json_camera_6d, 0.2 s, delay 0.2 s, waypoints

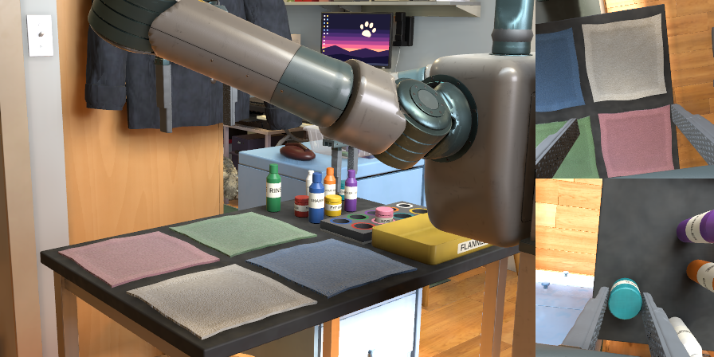R 212 22 2071, -1 98 22, -78 13 -61, 45. L -127 -103 1356, -1 98 22, -77 14 -63, 128. Base. Camera 1274, 1 -98 -22
{"right": {"position": [0.212, 0.022, 2.071], "rotation": [0.620, 0.181, -0.764, -0.785, 0.126, -0.607], "gripper": 0.045}, "left": {"position": [-0.127, -0.103, 1.356], "rotation": [0.643, 0.172, -0.747, -0.766, 0.137, -0.628], "gripper": 0.128}, "base": [0.000, 0.000, 0.000]}

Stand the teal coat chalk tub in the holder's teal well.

{"right": {"position": [0.213, 0.017, 2.070], "rotation": [0.618, 0.186, -0.764, -0.786, 0.132, -0.604], "gripper": 0.036}, "left": {"position": [-0.127, -0.103, 1.357], "rotation": [0.643, 0.173, -0.746, -0.766, 0.137, -0.628], "gripper": 0.128}, "base": [0.000, 0.000, 0.000]}
